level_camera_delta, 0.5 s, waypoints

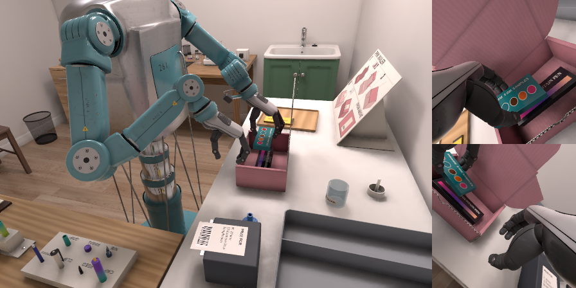R 10 420 648, -7 100 1, 98 7 -19, 44, tips 15 17 124, 21 76 125, 4 76 125. L 140 445 818, 0 100 0, -95 0 31, 50, tips 15 -14 125, 21 -79 126, 4 -79 125. Base. Camera 553, -3 50 86, 100 6 0

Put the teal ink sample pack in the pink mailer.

R500500500500500500501t500499500i500500500m500500500 L495541460500496500485t501490499i500507499m500503499 B500500500
